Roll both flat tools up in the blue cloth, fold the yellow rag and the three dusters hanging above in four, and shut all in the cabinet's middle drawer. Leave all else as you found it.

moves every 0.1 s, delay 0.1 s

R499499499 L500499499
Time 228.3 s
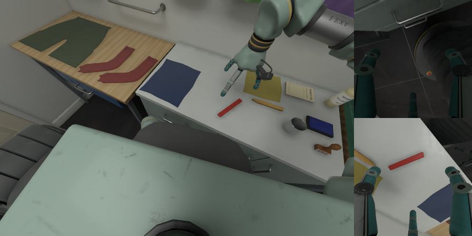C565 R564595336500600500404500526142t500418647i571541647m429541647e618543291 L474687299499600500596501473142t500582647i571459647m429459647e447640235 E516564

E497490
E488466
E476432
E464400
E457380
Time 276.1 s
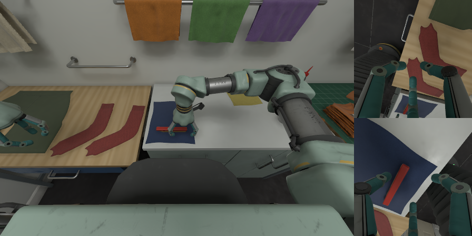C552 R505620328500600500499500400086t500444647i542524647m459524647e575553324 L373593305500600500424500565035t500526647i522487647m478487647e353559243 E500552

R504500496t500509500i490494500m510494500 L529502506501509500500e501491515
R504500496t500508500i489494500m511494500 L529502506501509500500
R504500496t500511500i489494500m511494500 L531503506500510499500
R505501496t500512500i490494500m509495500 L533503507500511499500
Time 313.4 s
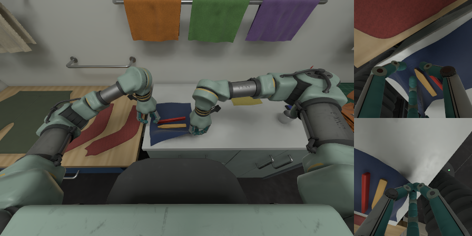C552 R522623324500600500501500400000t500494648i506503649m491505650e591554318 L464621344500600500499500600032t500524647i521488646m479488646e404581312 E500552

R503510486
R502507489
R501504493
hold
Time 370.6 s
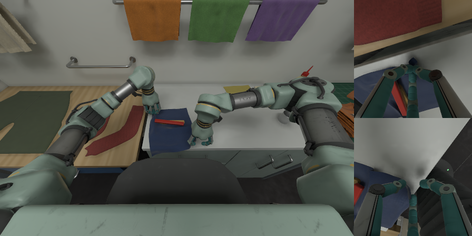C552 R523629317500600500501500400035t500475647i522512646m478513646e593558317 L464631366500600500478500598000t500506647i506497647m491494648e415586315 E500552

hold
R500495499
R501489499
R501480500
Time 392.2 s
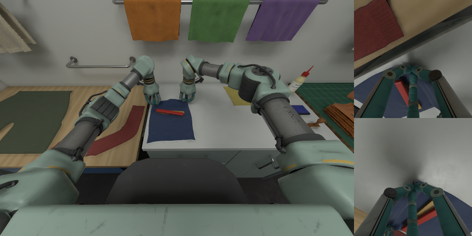C553 R514625380499599514502514401000t500494647i508507648m494501643e561554320 L464627377500600500496500600002t500505647i506494647m488494647e430579315 E500552

R504491489496500499500 L497490491
R504492487496500499500 L497490489
R504493486496500499500 L496491489
R504493487497500500500 L496492488
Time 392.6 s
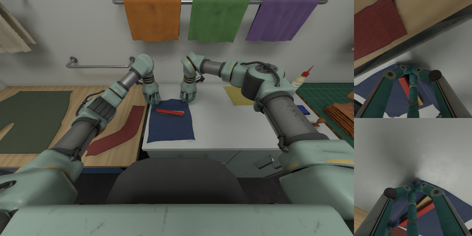C553 R514623377500599510503510401000t500494647i508507648m494501643e562553320 L464625375500600500496500600002t500505647i506494647m488494647e428579315 E500552

R504494489497501500500 L497493490
R504496491 L497494492
R503497494 Li479515484
hold
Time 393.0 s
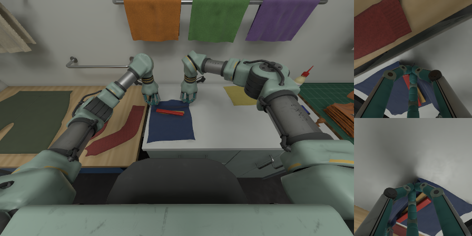C553 R515621374499600507502507400000t500494647i508507648m494501643e565551320 L464624372501600500496500600002t500505647i506494647m488494647e424579314 E500552

hold
hold
R502498496 L498497497
R501497494499500499500 L499496495
R499495491 L500495492500500501500
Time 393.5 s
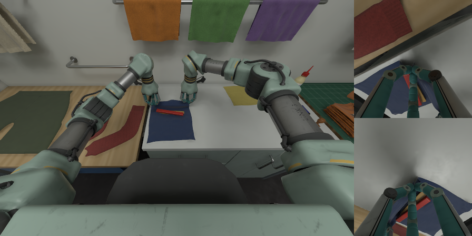C553 R515621373499600507502507400000t500494647i508507648m494501643e565551320 L464623372501600500496500600002t500505647i506494647m488494647e424579314 E500552

R498494488498500499500 L501495490
R498495486498500499500 L502495489
R498495485497500500500 L502495488
R499497485 L502495488e498503498
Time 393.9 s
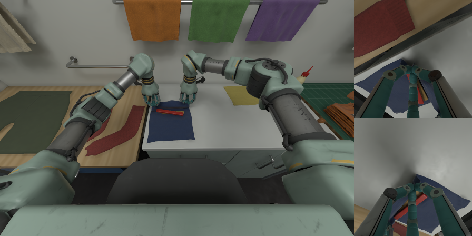C553 R514620369500600505502505400000t500494647i508507648m494501643e566550320 L464622369500600500496500600001t500505647i506494647m489495647e422579314 E500552

R500497484498500500500 L501496487
R500498484 L501497487
R500499484498500500500 L500498487
R500499484 L500499487
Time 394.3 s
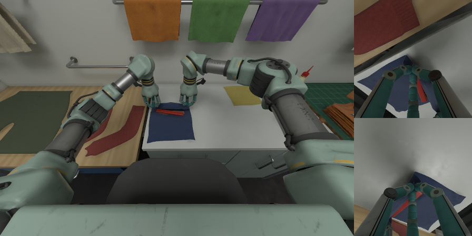C553 R514620365500600503502503400000t500494647i508507648m494502643e568549319 L465622365500600501496499600001t500505647i506494647m489495647e420580313 E500552

R500500484498500500500 L500499487
R501500484 L500500487
R501500485 L500500487
R501500487499500500500 L500500489
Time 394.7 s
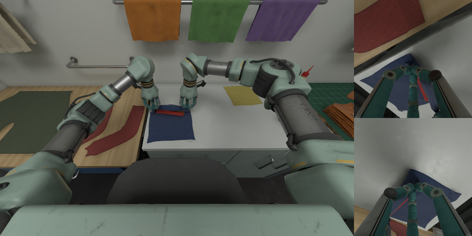C553 R513620361500600501502501400000t500494647i508507648m494501643e570549319 L465622362500600501496499600001t500505647i506493647m489495647e418580312 E500552

R500500490 L501499491
hold
hold
R501499498
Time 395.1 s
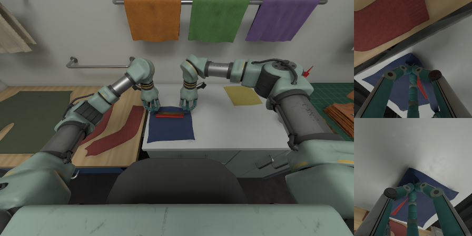C552 R513621364500600500502500400000t500494647i508507648m494501643e571550325 L464623365500600500496500600001t500505647i506493647m489495647e415581316 E500552

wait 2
L500498498501500500500
R501499497502500500500 L500498497502500500500
R501499496505500500500 L499498495505500500500
R501498495507500500500 L499498494507500500500
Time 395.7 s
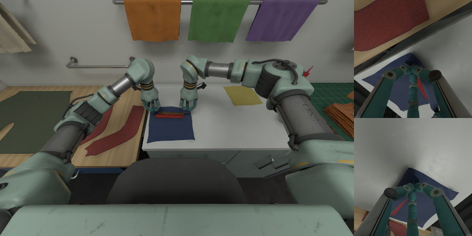C553 R514620358500600501502501400000t500494647i508507648m494501643e572550319 L465622359500600502496498600001t500505647i506493647m489495647e415581311 E500552

R501498494509500500500 L499499493509500500500
R501498493510500500500 L500499492510500500500
R501499492511500500500 L500500491511500500500
R501499492512500500500 L499499491512500501500
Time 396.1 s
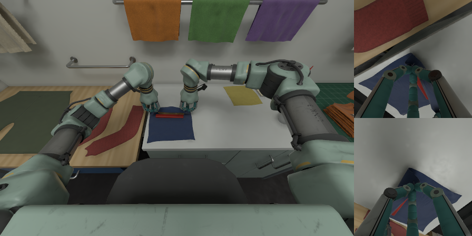C552 R513621362500599511502511401000t500494647i508507648m494501643e574550324 L464623363500599511496489599001t500505647i506493647m489495647e411584314 E500552

R501498491512500500500 L499499491512500501500
R500498491512500500500 L500498491512500500500
R501498492512500500500 L500499491512500500500e494516489
R501499492512500500500 L500499491512500500500e495517489
